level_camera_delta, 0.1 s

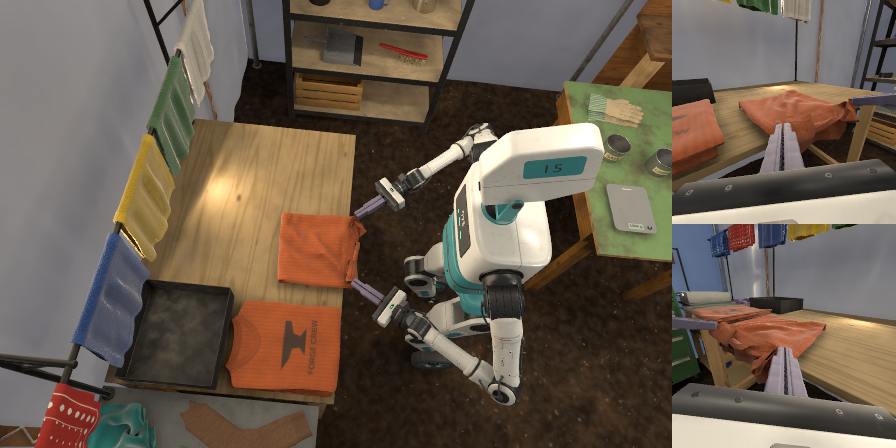R 167 1463 788, -83 17 -53, -52 12 85, 2. L 151 1464 518, -76 18 62, 61 -12 78, 3. Base. Camera 2304, 5 89 45, 100 -6 0

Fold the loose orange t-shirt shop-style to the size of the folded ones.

R501511500500498504498 L502510501501503504498
